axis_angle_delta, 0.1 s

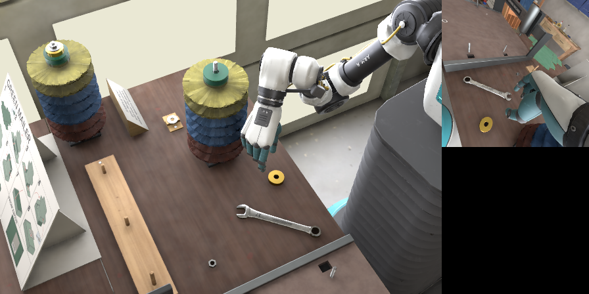R 431 -194 160, -2 12 -99, 86 51 4, 29, tips 15 16 124, 15 78 126, 6 43 74, -10 40 66, -21 39 60. Base. Camera 942 383 1242, -32 -49 -81, -83 55 0

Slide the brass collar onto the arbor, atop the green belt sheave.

position: -2.0 -0.2 -5.6; rotation: -0.99 0.08 0.13 4.0; gripper: 2.9; thumb: 0.0 0.0 0.0; index: 0.0 0.0 0.0; middle: 0.0 0.0 0.0; ring: 0.0 0.0 0.1; little: 0.0 -0.1 -0.1
base: 0.0 0.0 0.0
